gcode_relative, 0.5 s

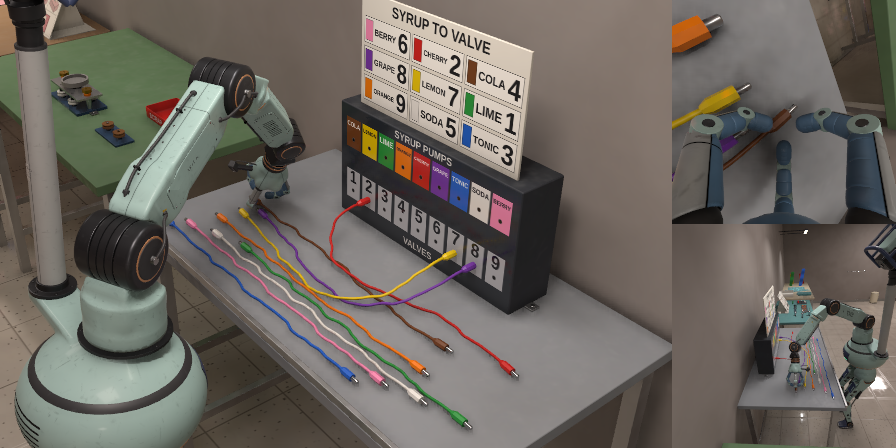R 517 421 24, 1 55 -84, 86 42 29, 29, tips 0 -23 133, 20 12 132, -20 11 133. Base. Camera -477 -1204 1101, 52 68 -52, 79 -61 0

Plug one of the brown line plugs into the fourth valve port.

G91 G1 X-1.3 Y4.3 Z-14.3 A0.0 B0.1 C0.2 S29.0
